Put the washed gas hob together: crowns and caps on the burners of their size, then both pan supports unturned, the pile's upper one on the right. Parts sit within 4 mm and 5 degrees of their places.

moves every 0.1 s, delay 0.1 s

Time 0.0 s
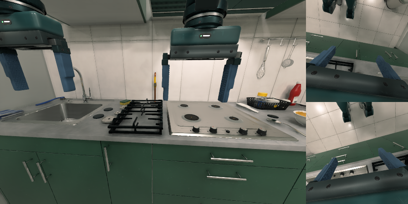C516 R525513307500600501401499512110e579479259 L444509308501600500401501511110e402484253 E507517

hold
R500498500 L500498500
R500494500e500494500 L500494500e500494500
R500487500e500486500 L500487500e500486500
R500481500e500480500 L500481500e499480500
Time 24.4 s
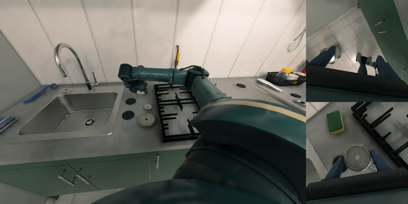C537 R485587393519581556594500467071e547546352 L389571232484598513562500579110e392539153 E456538

R510490491500481499500
R510491491500481499500
R510491491499482500500
R511491490499482500500
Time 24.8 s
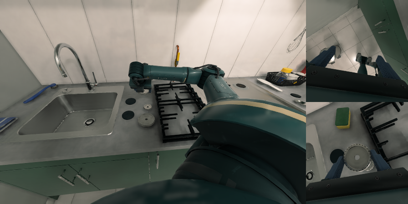C537 R489583389504581559600500494071e560544350 L389571232484598513562500579110e392539153 E456538

R511490490500481500500
R510490490500481500500
R510491490500482500500
R510490490500482500500
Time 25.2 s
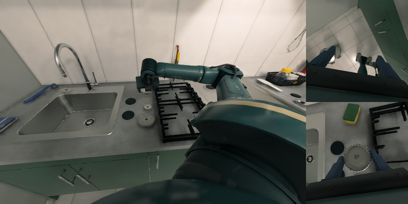C537 R494579385488581557598500521071e573542345 L389571232484598513562500579110e392539153 E456538

R510491490500482500500
R509492491500483501500
R508493492500487501500
R505495495500491500500
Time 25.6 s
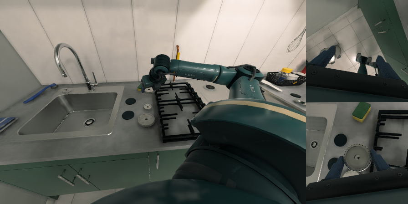C537 R498575380472581552589500546071e586540337 L389571232483598513562500579110e392539153 E456538

R502497497500495500500
hold
R501500500
hold
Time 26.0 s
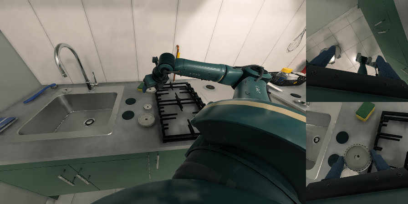C537 R499574380470581551586500550071e588540336 L389571232483598513562500579110e392539153 E456538

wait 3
B498497498
B495492495
B492486491
B489481488
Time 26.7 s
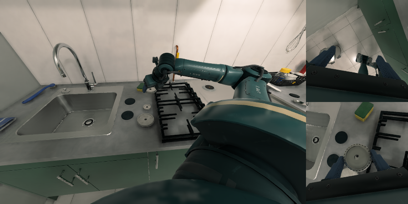C537 R499574380470581551586500550071e588540336 L389572233484598513562500579110e393539154 E456538

B487477484
B484473482
B482469479
B480466478
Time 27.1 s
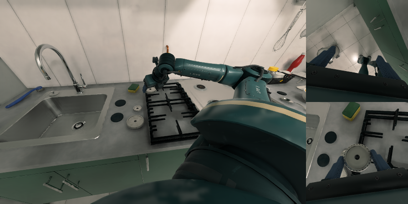C537 R499574380470581551586500550071e591540336 L389571232484598513562500579110e394539155 E456538

B479464476
B478463475
B478463475
B478464476
